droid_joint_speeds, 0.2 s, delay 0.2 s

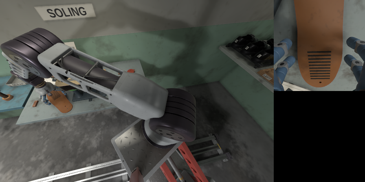R joints -34 69 57 3 50 -73, 881 432 47, 5 8 -100, -25 96 7, 96, tips 18 -56 147, 18 56 147, -18 56 147, -18 -56 147. Torso joints 466. Base. Camera 241 148 644, 45 -33 -83, -60 -80 0

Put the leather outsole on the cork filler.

[-0.01, 0.03, 0.00, 0.00, -0.03, -0.02, 0.22, 0.000, 0.000, 0.000, 0.000, 0.000, 0.000, 0.000, 0.000, 0.000, 0.000, 0.000, 0.000, 0.000, 0.000, 0.000, 0.00]
